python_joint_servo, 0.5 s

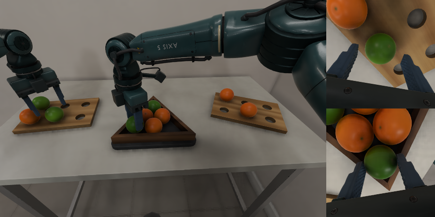R joints 114 -1 -111 75 -61 78 -52, 464 60 73, -1 0 -100, -87 -49 0, 52. L joints 111 46 -114 70 107 -86 65, 555 356 71, 0 -1 -100, 71 -70 1, 70. Torso joints 263. Base. Head -4 38. Camera 116 -5 384, 79 -5 -61, -6 -100 0
right.servo_j([1.982, -0.009, -1.934, 1.305, -1.061, 1.356, -0.908])
right.gripper.move(0.052)
left.servo_j([1.930, 0.809, -1.991, 1.215, 1.860, -1.508, 1.136])
left.gripper.move(0.070)
torso.move(0.263)
base.move(0.000, 0.000, 0.000)
head.move(-0.062, 0.658)

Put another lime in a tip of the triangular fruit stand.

right.servo_j([1.963, -0.009, -1.945, 1.314, -1.077, 1.334, -0.901])
right.gripper.move(0.070)
left.servo_j([1.895, 0.816, -1.991, 1.227, 1.845, -1.472, 1.142])
left.gripper.move(0.047)
head.move(-0.060, 0.657)
